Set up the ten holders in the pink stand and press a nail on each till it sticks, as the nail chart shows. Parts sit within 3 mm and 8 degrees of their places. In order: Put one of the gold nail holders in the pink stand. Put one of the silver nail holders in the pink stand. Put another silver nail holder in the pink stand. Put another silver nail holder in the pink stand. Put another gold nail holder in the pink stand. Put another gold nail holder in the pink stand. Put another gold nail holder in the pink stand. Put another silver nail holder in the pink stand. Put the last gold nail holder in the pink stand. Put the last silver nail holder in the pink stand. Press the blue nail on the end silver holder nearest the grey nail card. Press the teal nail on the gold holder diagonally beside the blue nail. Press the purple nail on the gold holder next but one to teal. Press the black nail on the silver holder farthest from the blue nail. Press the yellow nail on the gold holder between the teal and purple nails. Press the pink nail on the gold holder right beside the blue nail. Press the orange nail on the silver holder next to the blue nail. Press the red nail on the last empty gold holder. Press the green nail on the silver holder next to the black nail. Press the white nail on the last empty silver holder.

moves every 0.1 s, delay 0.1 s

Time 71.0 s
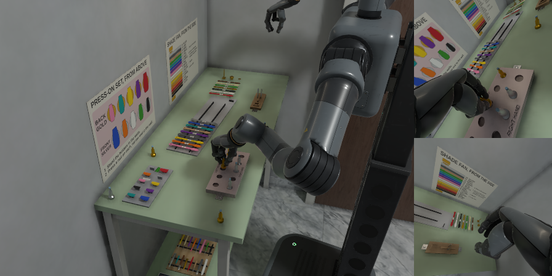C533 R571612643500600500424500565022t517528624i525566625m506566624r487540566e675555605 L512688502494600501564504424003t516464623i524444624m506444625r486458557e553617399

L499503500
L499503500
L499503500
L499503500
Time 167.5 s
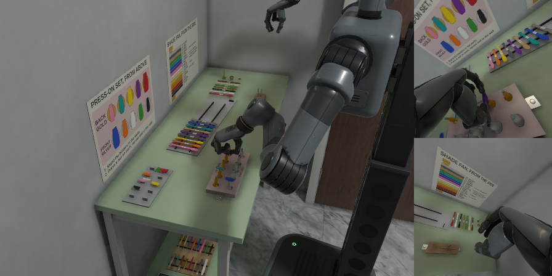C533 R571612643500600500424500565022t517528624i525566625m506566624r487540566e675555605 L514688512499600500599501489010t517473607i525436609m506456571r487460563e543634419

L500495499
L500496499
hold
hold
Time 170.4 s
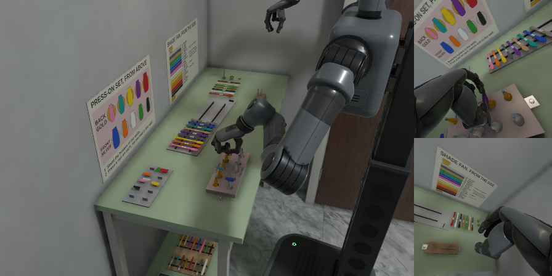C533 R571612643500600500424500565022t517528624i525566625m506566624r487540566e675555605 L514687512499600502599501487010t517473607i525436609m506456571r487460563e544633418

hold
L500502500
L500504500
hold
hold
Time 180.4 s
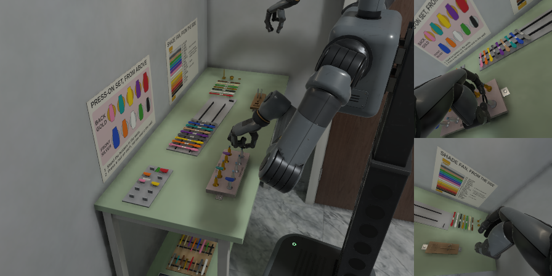C533 R571612643500600500424500565022t517528624i525566625m506566624r487540566e675555605 L529687520500600499599500488008t517472608i525438609m506456571r487460564e544641427

L501505499
hold
hold
L500501500e497498501
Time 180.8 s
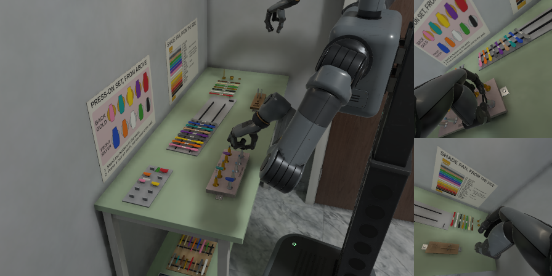C533 R571612643500600500424500565022t517528624i525566625m506566624r487540566e675555605 L529688520500600499599500488008t517472608i525438609m506456571r487460564e544641427

L500500500
L500498500
L500496500
L500496500
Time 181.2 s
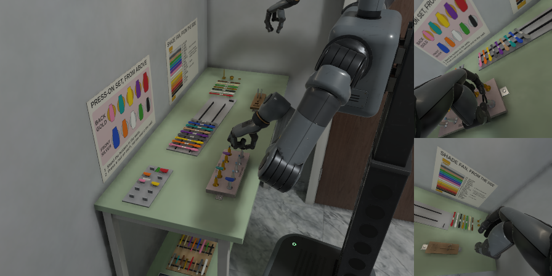C533 R571612643500600500424500565022t517528624i525566625m506566624r487540566e675555605 L529688520500600499599500488008t517472608i525438609m506456571r487460564e544640427

hold
hold
hold
hold
hold
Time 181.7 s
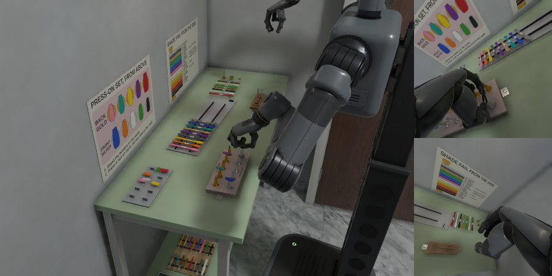C533 R571612643500600500424500565022t517528624i525566625m506566624r487540566e675554605 L529687520500600499599500488008t517472608i525438609m506456571r487460564e544640428

hold
L500502500
L500504500
L500504500
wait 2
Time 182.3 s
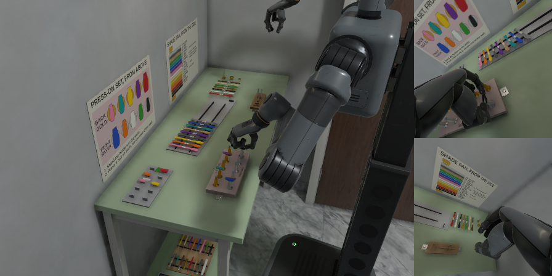C533 R571612643500600500424500565022t517528624i525566625m506566624r487540566e675554605 L529688520500600499599500488008t517472608i525438609m506456571r487460564e544640428

hold
Li500501500
Lt500501500i500499500
Lt500502500i500498500
Lt500503500i500497500
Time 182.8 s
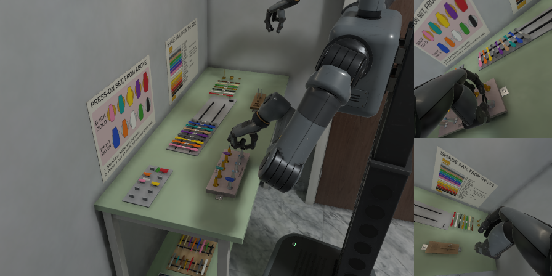C533 R571612643500600500424500565022t517528624i525566625m506566624r487540566e675554605 L529688520500600499599500488009t517472608i525438609m506456571r487460564e544640428

Lt500503500i500497500
Li500495500m500500501r500500501
Lm500500502r500500502
L500498500i500498500m500500503r500500503
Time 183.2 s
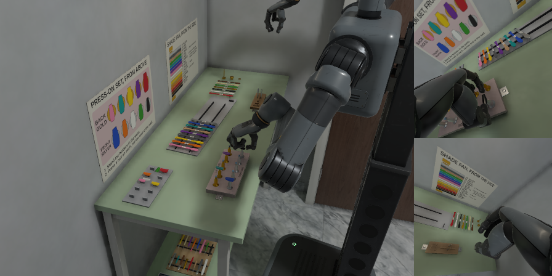C533 R571612643500600500424500565022t517528624i525566625m506566624r487540566e675554605 L529688520500600499599500488015t517476608i526433609m506456572r487460564e544640428

L500489500
L498480500500499500500
L488480500m500500501
L477486500500499500500e488493501
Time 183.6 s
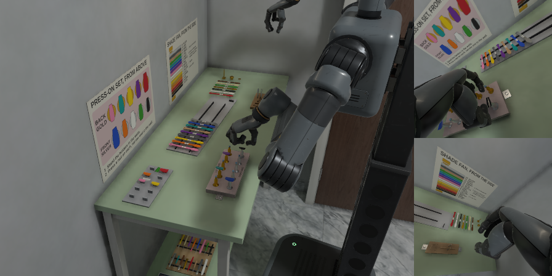C533 R571612643500600500424500565022t517528624i525566625m506566624r487540566e675554605 L528682520500600499599500489015t517476608i526432609m506456574r487460567e543640428

L464491501500499500500e485490500
L454495501500498500500e486489501
L444498500500498500500e485488501
L437500498500498501500e484486501
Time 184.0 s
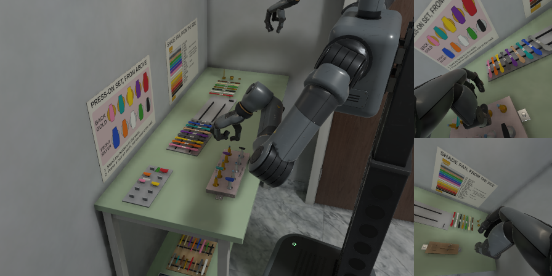C533 R571612643500600500424500565022t517528624i525566625m506566624r487540566e675555605 L511679521501600499600499491015t517476608i526432609m506456575r487460567e538636428

L435500491500497501500e486485497
L436500483501497500500e489483493
L440500472501498500500e493482486
L444500463500498501500e496481481
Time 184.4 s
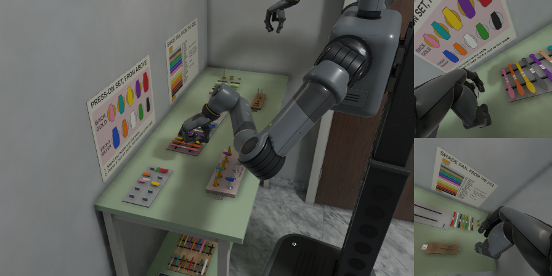C533 R571612643500600500424500565022t517528624i525566625m506566624r487540566e675555605 L483679516501600499600499495015t517476608i526432609m506456575r487460567e532630427

L451500455500497501500e500480477
L458500450501497501500e504480475
L466503451e507482476
L473505457500498501500e507486482
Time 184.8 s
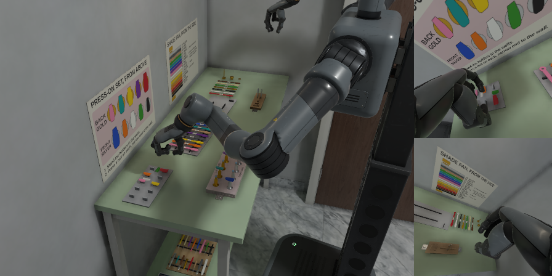C533 R571612643500600500424500565022t517528624i525566625m506566624r487540566e675555605 L462679496500600500600500499015t517476608i526432609m506456575r487460567e531621418

L481509467e505491489
L487512477
L492516485
L494518491
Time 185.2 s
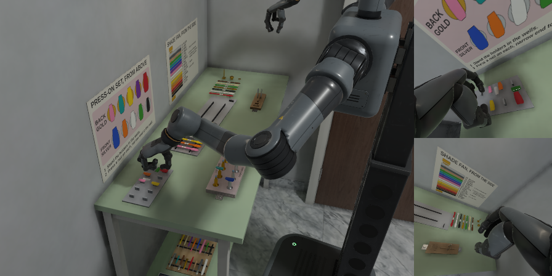C533 R571612643500600500424500565022t517528624i525566625m506566624r487540566e675555605 L454683483500600500600500500015t517476608i526432609m506456575r487460567e533617412

L497519496
L499516498
L501510499
hold
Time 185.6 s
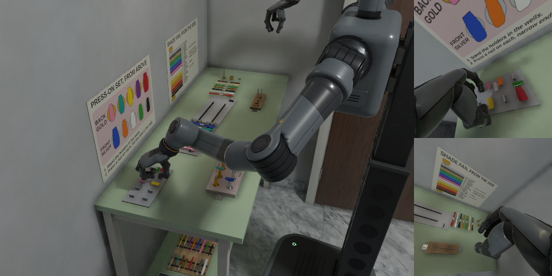C533 R571612643500600500424500565022t517528624i525566625m506566624r487540566e675555605 L453691481500600500600500500015t517476608i526432609m506456575r487460567e534620413

L500500500
hold
hold
L501506500i500499500
L501512500500501500500
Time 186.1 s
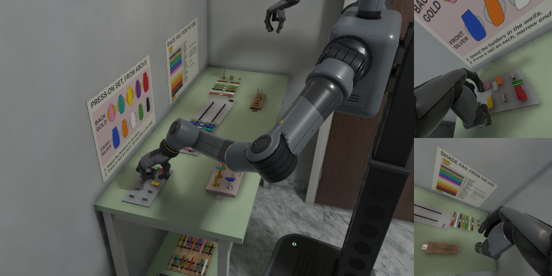C533 R571612643500600500424500565022t517528624i525566625m506566624r487540566e675555605 L453691481499600500600501500015t517476608i526432609m506456575r487460567e535620414

L502513500
L501510500
L500506500
hold
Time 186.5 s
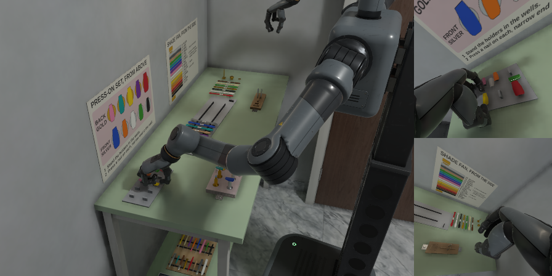C533 R571612643500600500424500565022t517528624i525566625m506566624r487540566e675555605 L453696481500600500600500499016t517476608i526431609m506456575r487460567e535623415

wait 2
Lt501495500i500505500
hold
Lt500496500i499505500
Lt500501500i500501500
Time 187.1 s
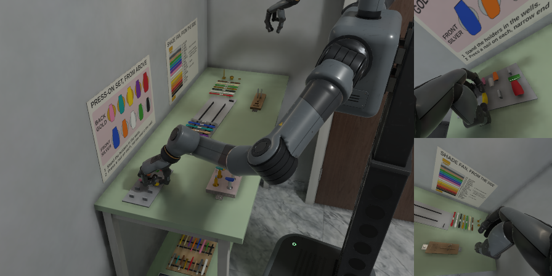C533 R571612643500600500424500565022t517528624i525566625m506566624r487540566e675555605 L453696481500600500600500499011t517473608i526434609m506456575r487460567e535623415

Li500501499m500500499r500500499
Lm500500498r500500498
Lt500499499i500502499m500500497
Lr500500498
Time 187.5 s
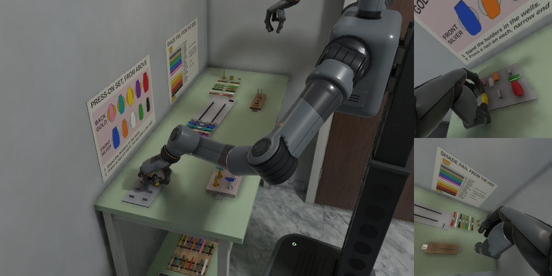C533 R571612643500600500424500565022t517528624i525566625m506566624r487540566e675555605 L453696481500600500600500499011t517473608i526436609m506456574r487460566e535623415

Lm500500498
hold
hold
L500498500
L500494500
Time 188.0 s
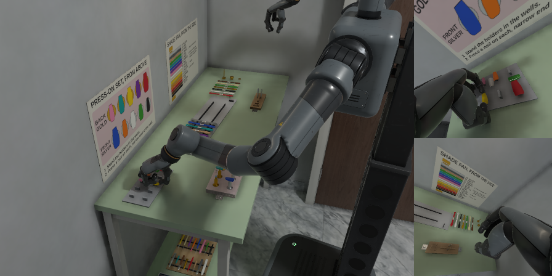C533 R571612643500600500424500565022t517528624i525566625m506566624r487540566e675555605 L453696481500600500600500499011t517473607i526436609m506456571r487460564e535623415

L500488500
L500482500
L501476500
L503472503e496485493
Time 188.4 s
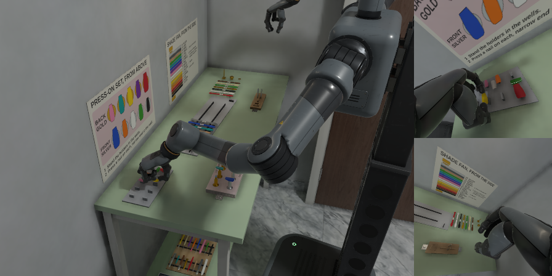C533 R571612643500600500424500565022t517528624i525566625m506566624r487540566e675555605 L453691481499600500600501499011t517473607i526436609m506456571r487460564e535621413

L508473509500499499500
L515478517
L526486527
L536493534
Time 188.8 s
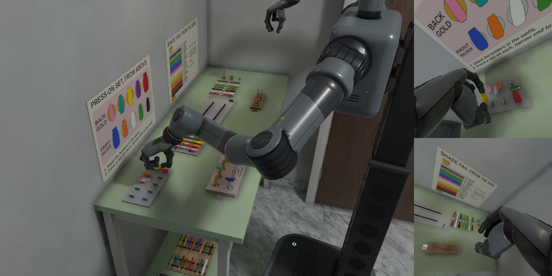C533 R571612643500600500424500565022t517528624i525566625m506566624r487540566e675555605 L457680485500600500600500500011t517473607i526436609m506456571r487460564e534617412

L549498533500499500500e503514507
L558499527e508513503
L564500517e513512498
L565500509e516511495
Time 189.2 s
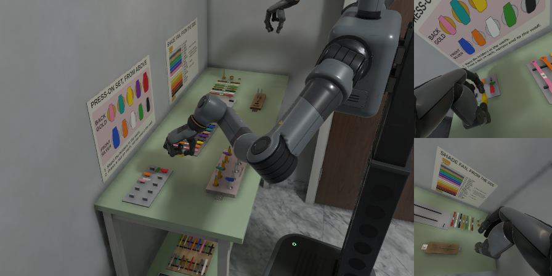C533 R571612643500600500424500565022t517528624i525566625m506566624r487540566e675555605 L477678499500600500600500501011t517473607i526436609m506456571r487460564e536622414

L558501503500499500500e516510494
L548502501
L537504501
L527506501
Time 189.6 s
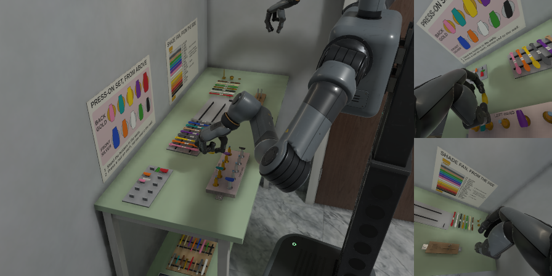C533 R571612643500600500424500565022t517528624i525566625m506566624r487540566e675555605 L503679501499600500600501502011t517473607i526436609m506456571r487460564e543626411

L516511500
L507514500
L502509500500500499500
hold
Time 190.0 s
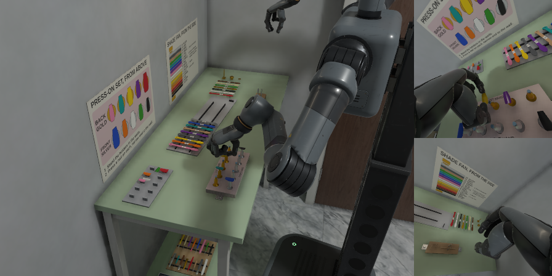C533 R571612643500600500424500565022t517528624i525566625m506566624r487540566e675555605 L511683501499600500600501502011t517473607i526436609m506456571r487460564e546629411

hold
L500500500
hold
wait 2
L500502500504505499500
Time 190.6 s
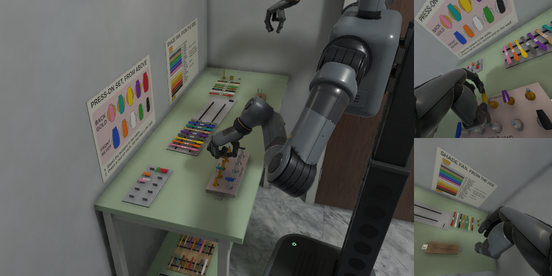C533 R571612643500600500424500565022t517528624i525566625m506566624r487540566e675555605 L511684501500600500600500502011t517473607i526436609m506456571r487460564e546630412

L500505500508509498500
L501505499506507498500
L500505499
L500505500e499499500
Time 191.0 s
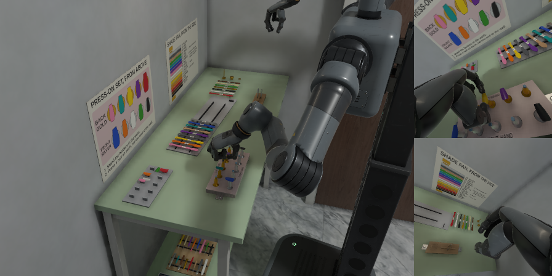C533 R571612643500600500424500565022t517528624i525566625m506566624r487540566e675555605 L511685501503600507600498493011t517473607i526436609m506456571r487460564e548625407

L500506501e499500501
L500505501e500501501
L500505500
hold
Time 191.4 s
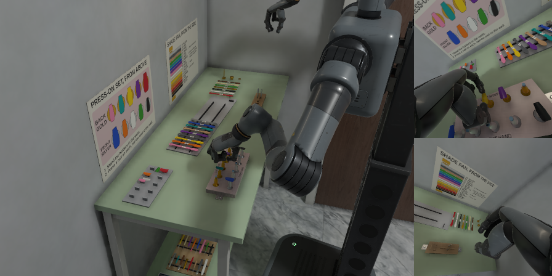C533 R571612643500600500424500565022t517528624i525566625m506566624r487540566e675554605 L511688502503600507600498493011t517473607i526436609m506456571r487460564e547625407

hold
L500501499
L500499499
L501497500
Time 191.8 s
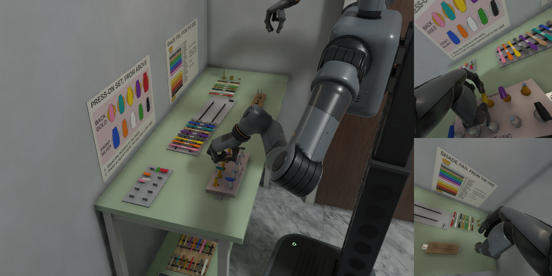C533 R571612643500600500424500565022t517528624i525566625m506566624r487540566e675554605 L511688502503600507600498493011t517473607i526435608m506456571r487460564e547625407

L500495500
L500496500
hold
hold
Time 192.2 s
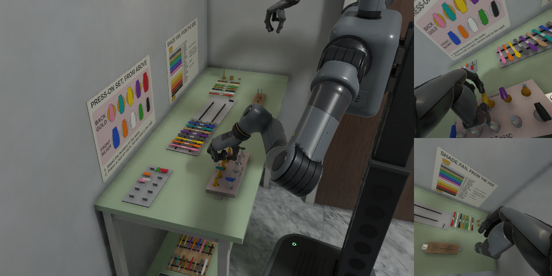C533 R571612643500600500424500565022t517528624i525566625m506566624r487540566e675555605 L511686502503600507600498493011t517473607i526436609m506456571r487460564e547625407

hold
hold
L500502500
L500504500
hold
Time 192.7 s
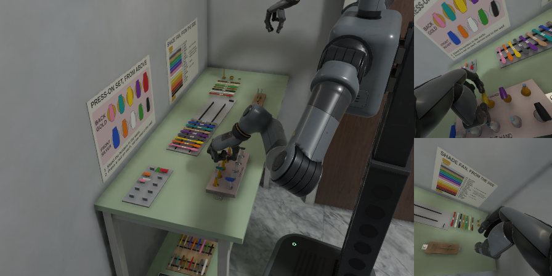C533 R571612643500600500424500565022t517528624i525566625m506566624r487540566e675555605 L511687502503600507600498493011t517473607i526436609m506456571r487460564e547625407

L500501500
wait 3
Li500501500
Lt500501500i500499500
Lt500502500i500498500
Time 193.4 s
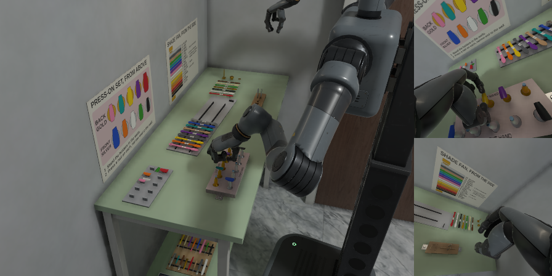C533 R571612643500600500424500565022t517528624i525566625m506566624r487540566e675555605 L511688502503600507600498493011t517473607i526435609m506456571r487460564e548626407

Lt500503500i500497500
Lt500503500i500497500
Li500497500m500500501
Lm500500502r500500502
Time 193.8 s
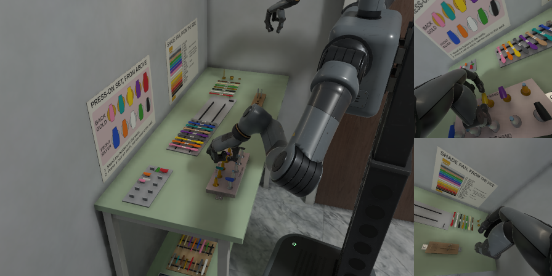C533 R571612643500600500424500565022t517528624i525566625m506566624r487540566e675555605 L511688502503600507600498493015t517476607i526433609m506456571r487460564e548626407

L500499500t500501500m500500503
L500490500i500499500r500500502
L498481500499500501500m500500502
L489480501r500500501
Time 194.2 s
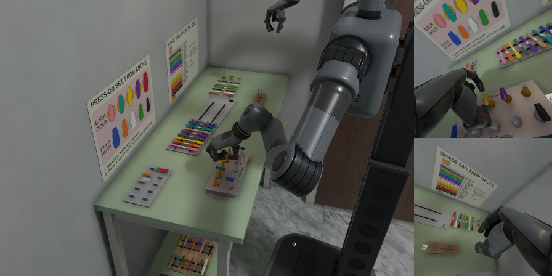C533 R571612643500600500424500565022t517528624i525566625m506566624r487540566e675555605 L511685502503600507600498493017t517477607i526430609m506456574r487460566e547625407

L478485501
L466491502499500500500e483492505
L456496503499501500500e481493509
L446498504498501500500e480495513
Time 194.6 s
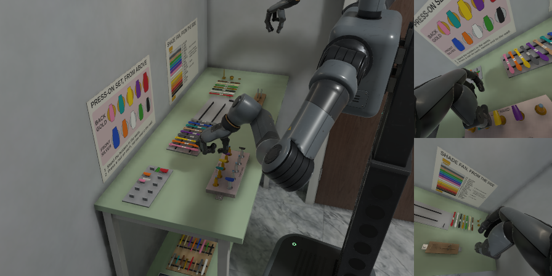C533 R571612643500600500424500565022t517528624i525566625m506566624r487540566e675555605 L499679502502600506600499493018t517477607i526430609m506456575r487460566e543622408

L439499503498501501500e479496516
L436500500e480496516
L435500495499501501500e481495515
L436499488498501501500e483493513
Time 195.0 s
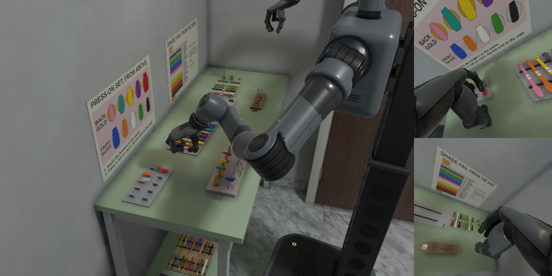C533 R571612643500600500424500565022t517528624i525566625m506566624r487540566e675555605 L473679503502600503600498491018t517477607i526430609m506456575r487460567e534620415

L440500480e487492509
L451502471499500502500e493491501
L463504467499500502500e498491496
L475509471
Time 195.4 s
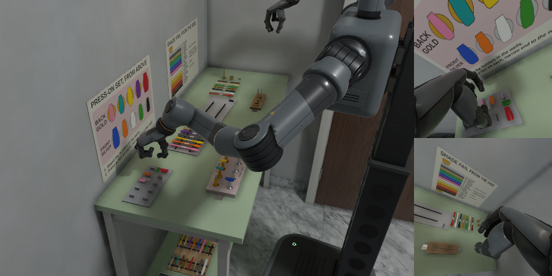C533 R571612643500600500424500565022t517528624i525566625m506566624r487540566e675555605 L449679494501600501600499491018t517477607i526430609m506456575r487460567e528617419

L483513479499501501500
L490518488
L494519494
L498519497
